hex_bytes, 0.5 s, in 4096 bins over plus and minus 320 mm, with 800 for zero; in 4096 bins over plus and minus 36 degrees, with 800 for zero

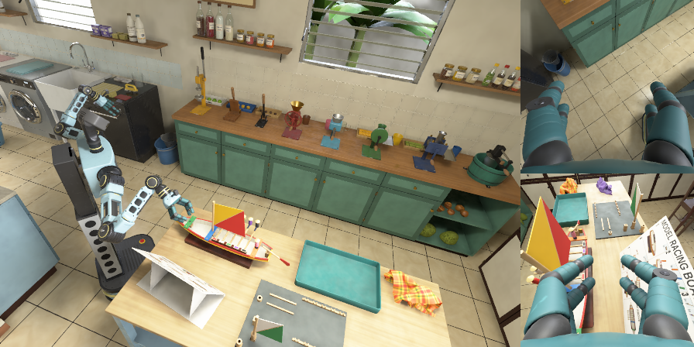R -273 994 883, 72 58 -37, -46 1 -89, 36, tips 19 -26 131, 19 26 131, -19 26 131, -19 -26 131. L -1016 964 1861, 46 78 42, 60 7 -80, 112, tips 19 66 131, 19 -66 131, -19 -66 131, -19 66 131. Base. Camera 1358, 5 62 78, 100 -8 0

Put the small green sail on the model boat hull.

8008047FF800800800ACD8008008008008008008008008008008008007FE8017FC8008008000008008008008008008008008008008008008005B54DA9C7
